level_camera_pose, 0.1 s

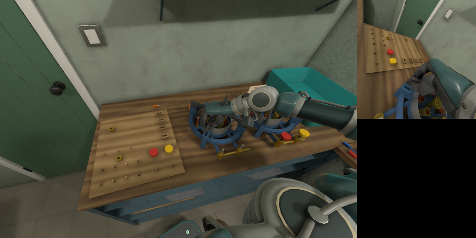R 117 428 346, -18 98 0, -86 -16 48, 3, tips 15 36 124, 24 53 126, 7 55 125, -10 43 56, -22 42 51. Base. Head -28 48. Camera 582, 0 74 67, 100 0 0
R529607337482598500414484548003t500500500i500500500m500500500r500500500l500500500 B500500500 E500500

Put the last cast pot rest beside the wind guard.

R531608336481598502418483555000t503515495i497492496m499492496l501500500
